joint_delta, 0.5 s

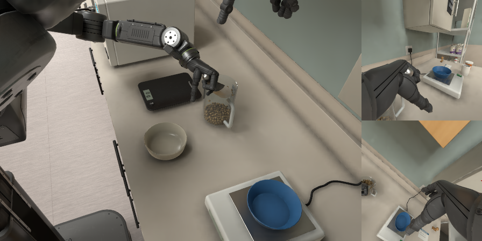R joints 152 39 -127 94 -71 69 -135, 533 -199 535, 0 0 -100, 100 0 0, 81, tips 13 -10 103, 18 89 104, 3 90 105, -11 90 102, -24 88 86. L joints 52 30 -60 85 98 -38 3, 556 -28 205, -24 -69 -68, -81 53 -24, 23, tips 3 3 104, 17 -34 55, 4 -31 54, -7 -30 52, -17 -36 86. Torso joints 898. Camera 287 -555 737, 23 64 -73, 94 -34 -1

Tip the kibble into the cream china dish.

R500500500501499499501500 L529525408707057522789502t500500500i500498498m499498495r500495500l501502499
